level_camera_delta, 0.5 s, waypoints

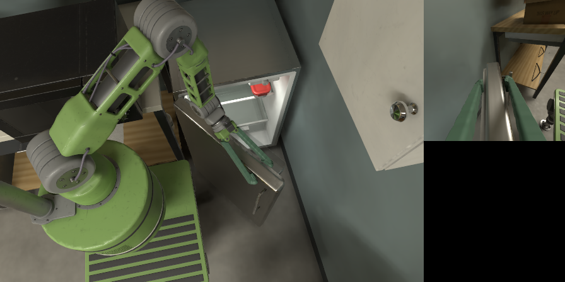R 103 1033 349, 59 57 -57, -70 0 -71, 64. Camera 1347, -6 91 42, 100 7 0

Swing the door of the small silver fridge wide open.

R414500430500529501499
